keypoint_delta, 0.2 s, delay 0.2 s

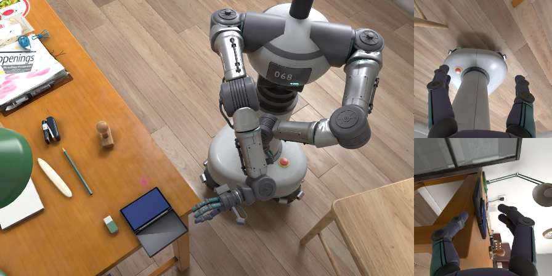R 4 840 291, -89 5 -45, -7 -100 4, 40, tips 0 -26 96, 8 25 97, -8 26 97. L 189 1022 548, 0 100 0, -98 0 17, 83, tips 0 50 96, 8 -49 97, -8 -49 97. Camera 1577, 3 86 52, 100 -3 0

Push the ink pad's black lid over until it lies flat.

R500513501501504500500495500t500499500i500500500m500500500 L500512500
